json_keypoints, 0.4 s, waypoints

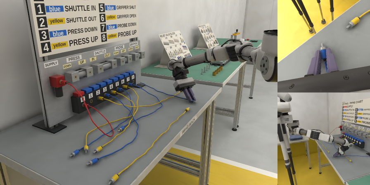R 630 -286 17, -62 35 -70, 49 87 0, 14. Base. Camera 231 880 488, 50 -80 -33, -85 -53 -3
{"arm": {"points": [704.1, -327.8, 101.6, 621.6, -300.7, 17.2, 638.1, -271.4, 17.2]}, "base": [0.0, 0.0, 0.000]}

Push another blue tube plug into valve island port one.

{"arm": {"points": [616.0, -377.6, 227.3, 552.7, -319.8, 142.7, 567.8, -306.7, 142.7]}}
